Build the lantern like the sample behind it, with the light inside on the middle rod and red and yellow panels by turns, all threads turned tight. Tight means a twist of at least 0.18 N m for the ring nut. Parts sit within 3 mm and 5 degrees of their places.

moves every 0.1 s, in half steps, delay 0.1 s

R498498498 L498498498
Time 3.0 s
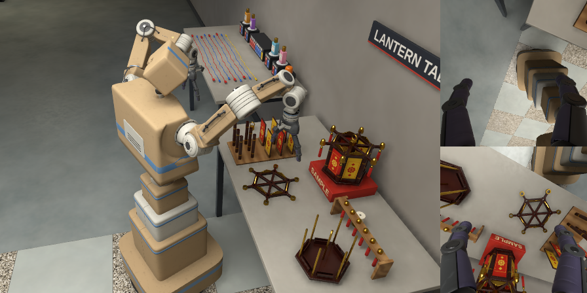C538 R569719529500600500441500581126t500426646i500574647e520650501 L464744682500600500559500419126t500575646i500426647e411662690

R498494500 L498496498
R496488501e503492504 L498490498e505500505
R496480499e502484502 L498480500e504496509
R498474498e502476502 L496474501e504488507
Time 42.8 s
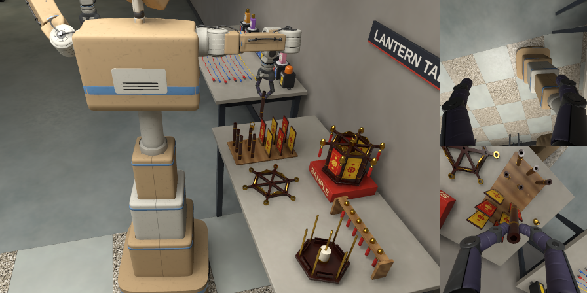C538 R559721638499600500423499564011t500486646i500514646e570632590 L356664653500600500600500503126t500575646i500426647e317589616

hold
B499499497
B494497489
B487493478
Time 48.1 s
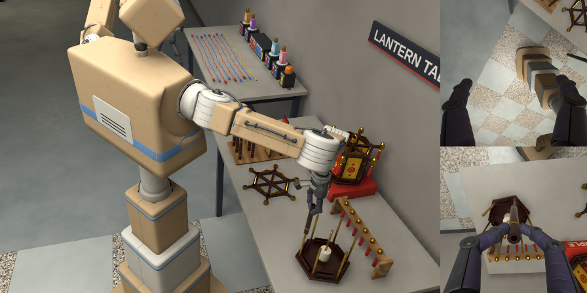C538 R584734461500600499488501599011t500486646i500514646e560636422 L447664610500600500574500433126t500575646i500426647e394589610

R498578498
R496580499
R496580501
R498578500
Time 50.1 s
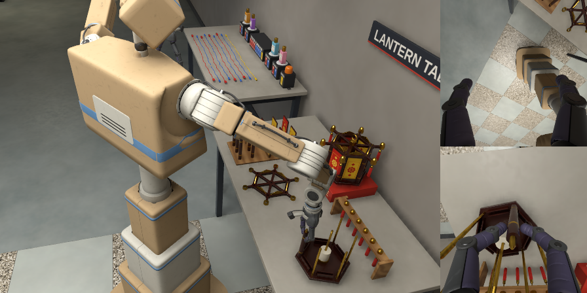C538 R585770461501600499488501599022t500480646i500519646e561656437 L447664610500600500574500433126t500575646i500426647e394589610

R498492498t500499500i500501500
R498474498e508482498
R498452500t500497500i500503500
R498426500
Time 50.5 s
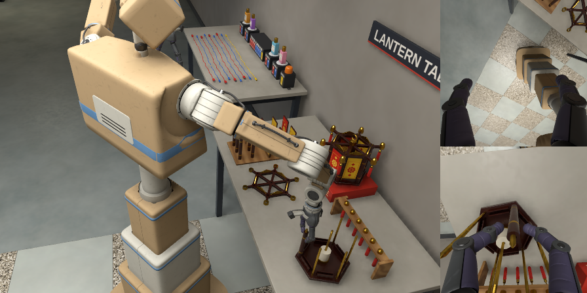C538 R585768461501600499488502599029t500477646i500523646e561654436 L447664610500600500574500433126t500575646i500426647e394589610

R493410506500496500500i500503500
R482424530500488500500
R470452563500480502500
R461480588500478502500
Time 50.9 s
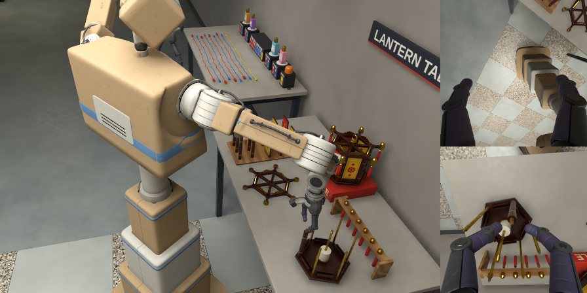C538 R584753463501600499485501599035t500474646i500525646e562645430 L447664609500600500574500433126t500575646i500426647e394589610

R458498594500478500500
R455506599500480500500
R455508597500480502500
R455508595500480502500e502522589
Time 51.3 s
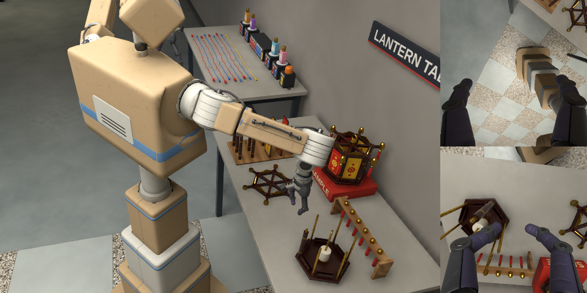C538 R576751482501600499469501595035t500474646i500526646e564648441 L447664610500600500574500433126t500575646i500426647e394589610

R455506597500480500500e498516590
R456506595500480500500e493514591
R456508595500480500500
R455506599502478500500
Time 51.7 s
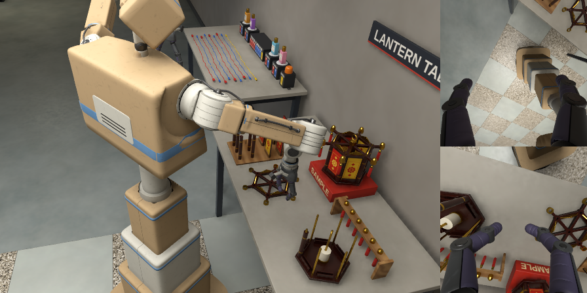C538 R567754502500600499456501590035t500474646i500526646e564652459 L447664610500600500574500433126t500575646i500426647e394589610

R455506597502480500500
R458506593502480500500
R461506586500482500500
R468504570500484500500
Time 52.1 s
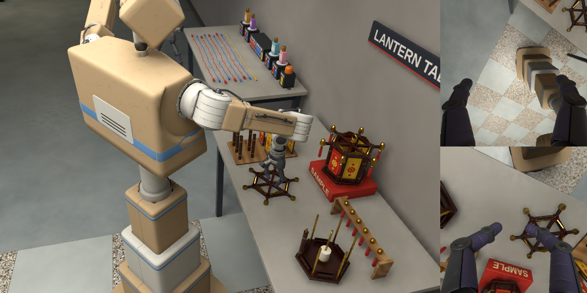C538 R559756523500600500443500582035t500474646i500526646e559656478 L447664610500600500574500433126t500575646i500426647e394589610

R476502550502490500500
R487500525502494500500
hold
hold
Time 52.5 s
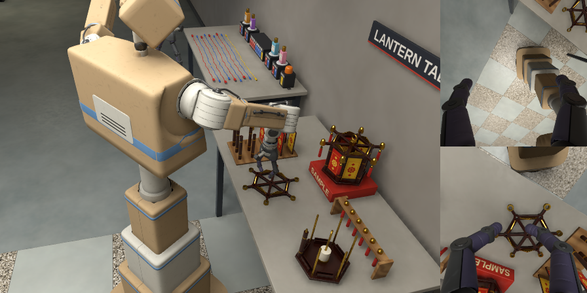C538 R554757535500600500436500577035t500474646i500526646e553657490 L447664610500600500574500433126t500575646i500426647e394589610

hold
hold
hold
R499498496
R499498494
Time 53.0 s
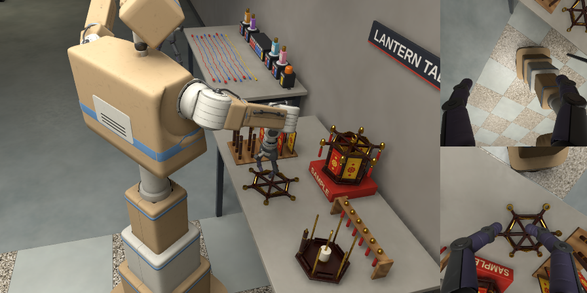C538 R554757535500600500436500577035t500474646i500526646e553657490 L447664610500600500574500433126t500575646i500426647e394589610

hold
hold
R499496496
hold
B501501500
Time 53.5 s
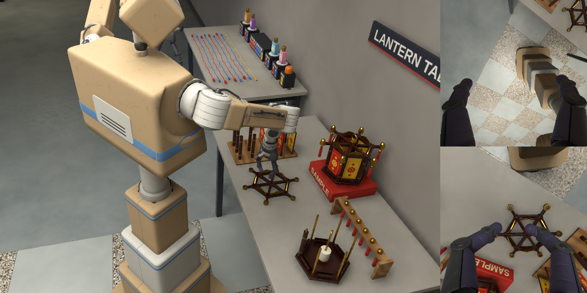C538 R554757534500600500436500577035t500474646i500526646e553657489 L447664610500600500574500433126t500575646i500426647e394589610

B505506502
B511513505
B517520508
B523527511
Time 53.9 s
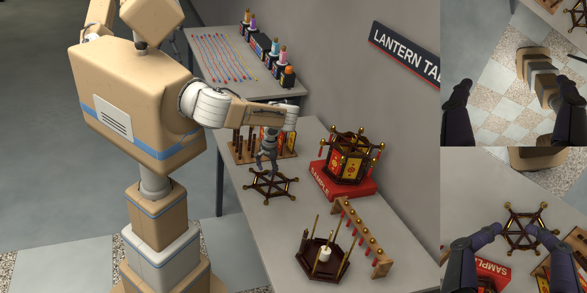C538 R553757539500600500435499576035t500474646i500526646e552657493 L446664613500600500575500433126t500575646i500426647e393589613

B528533513
B532538515
B535542517
B539546518
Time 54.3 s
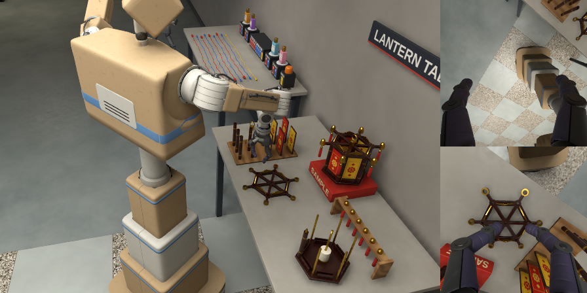C538 R549757563500600500432500574035t500474646i500526646e550657514 L438664633500600500577500437126t500575646i500426647e386589628

B540548519
B542550520
B541550520
B540548519
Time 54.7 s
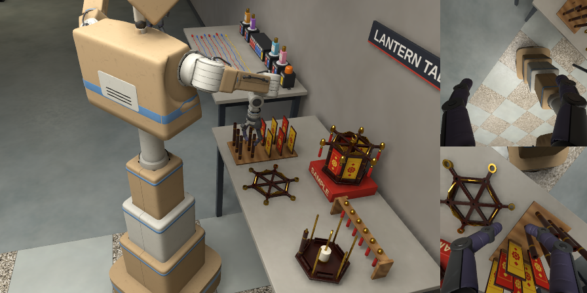C538 R541757595500600500428500570035t500474646i500526646e545657546 L427664659500600500581500441126t500575646i500426647e375589651

B539547518
B537544517
B534540516
B529535514
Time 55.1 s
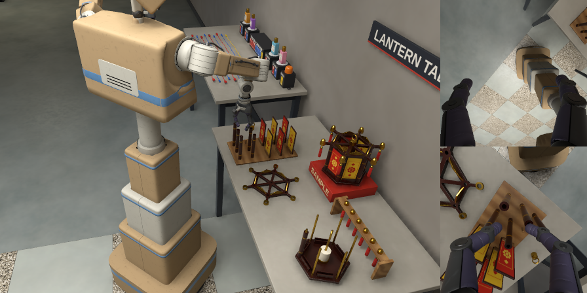C538 R532757624500600500425500566035t500474646i500526646e539657576 L414664683500600500584500445126t500575646i500426647e363589672

B524529512
B519523509
B514516506
B508508503
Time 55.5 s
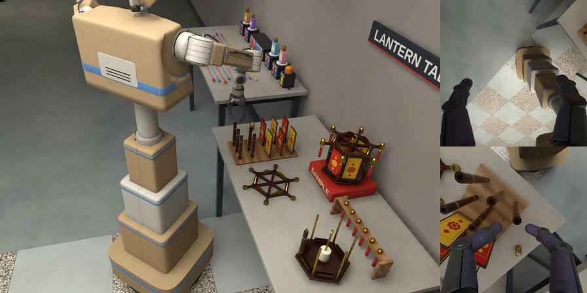C538 R526757642500600500423500564035t500474646i500526646e534657595 L406664696500600500585500448126t500575646i500426647e355589685

hold
hold
hold
hold
